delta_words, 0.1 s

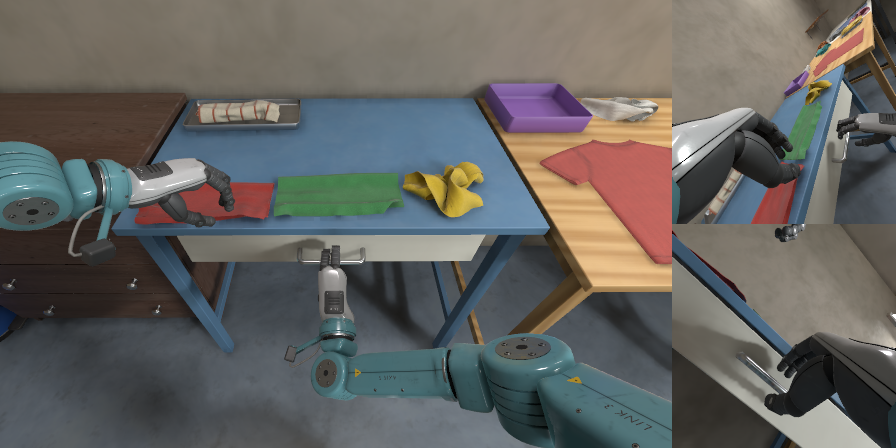R -11 559 374, 1 50 87, 0 -87 50, 38, tips 15 20 124, 21 73 125, 4 73 125. L -190 363 345, 24 94 24, -66 34 -67, 20, tips 15 -29 124, 21 -64 125, 4 -64 125. Base. Head 0 49. Camera 1269, 0 75 66, 100 0 0

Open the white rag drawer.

R down 3 away 5 tipaway 0 close 1t500500500m500500500 L open 1t500500500i500500500m500500500 B500500500
